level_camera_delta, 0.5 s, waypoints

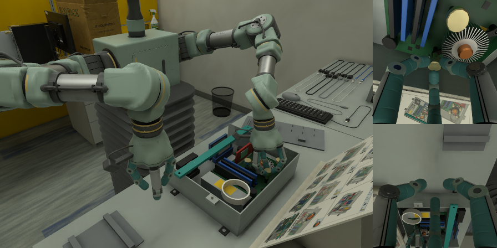R -79 400 400, 0 100 0, -26 0 97, 32, tips 0 -24 147, 21 12 147, -21 12 147. L 247 519 585, 18 97 -13, -5 14 99, 17, tips 0 17 146, 16 -8 146, -12 -9 146. Base. Camera 587, -1 51 86, 100 2 0

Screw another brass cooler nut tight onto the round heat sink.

R500500500500500500499t500500500i500500500m500500500 L500500500499495501509t500503500i504498500m494498500 B500500500
